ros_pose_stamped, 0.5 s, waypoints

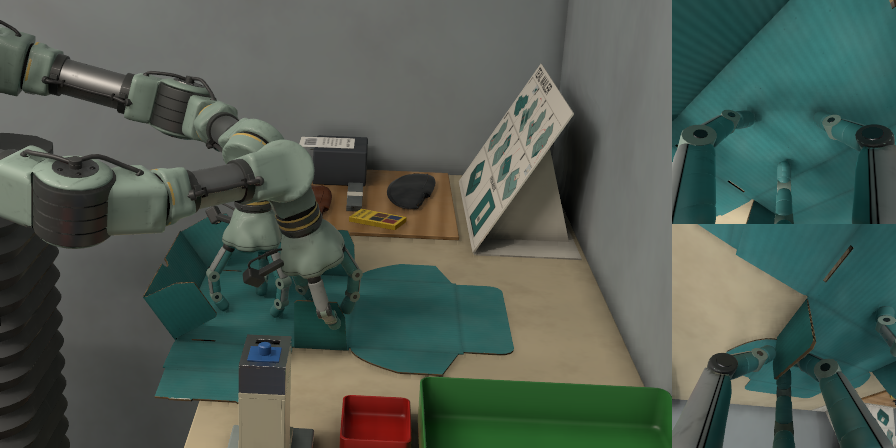R 673 -146 63, 30 23 -93, -2 97 23, 13, tips 0 -19 147, 6 3 147, -15 9 147. L 544 -12 17, 0 -1 -100, 16 99 -1, 77, tips 0 46 146, 39 -23 147, -42 -24 146. Base. Camera 723 -1578 707, -3 94 -34, 100 5 3
right_pose: {position: {x: 0.6734, y: -0.1458, z: 0.0631}, orientation: {x: 0.007, y: 0.981, z: 0.117, w: 0.153}}
right_gripper: {position: 0.0131}
right_thumb: {thumb_x: 0.0000, thumb_y: -0.0193, thumb_z: 0.1467}
right_index: {index_x: 0.0057, index_y: 0.0032, index_z: 0.1470}
right_middle: {middle_x: -0.0155, middle_y: 0.0088, middle_z: 0.1467}
left_pose: {position: {x: 0.5439, y: -0.0124, z: 0.0173}, orientation: {x: -0.081, y: -0.997, z: 0.005, w: 0.001}}
left_gripper: {position: 0.0770}
left_thumb: {thumb_x: 0.0000, thumb_y: 0.0458, thumb_z: 0.1464}
left_index: {index_x: 0.0395, index_y: -0.0225, index_z: 0.1465}
left_middle: {middle_x: -0.0419, middle_y: -0.0238, middle_z: 0.1465}
base: {forward: 0.0000, left: 0.0000, turn_left: 0.000}

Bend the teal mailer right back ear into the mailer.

right_pose: {position: {x: 0.6755, y: -0.1458, z: 0.0617}, orientation: {x: 0.008, y: 0.981, z: 0.117, w: 0.152}}
right_gripper: {position: 0.0060}
right_thumb: {thumb_x: 0.0000, thumb_y: -0.0184, thumb_z: 0.1470}
right_index: {index_x: 0.0035, index_y: 0.0017, index_z: 0.1466}
right_middle: {middle_x: -0.0088, middle_y: 0.0047, middle_z: 0.1465}
left_pose: {position: {x: 0.5437, y: -0.0119, z: -0.0072}, orientation: {x: -0.081, y: -0.997, z: 0.002, w: -0.004}}
left_gripper: {position: 0.0979}
left_thumb: {thumb_x: 0.0000, thumb_y: 0.0515, thumb_z: 0.1474}
left_index: {index_x: 0.0460, index_y: -0.0375, index_z: 0.1485}
left_middle: {middle_x: -0.0504, middle_y: -0.0294, middle_z: 0.1479}
base: {forward: 0.0000, left: -0.0001, turn_left: 0.000}
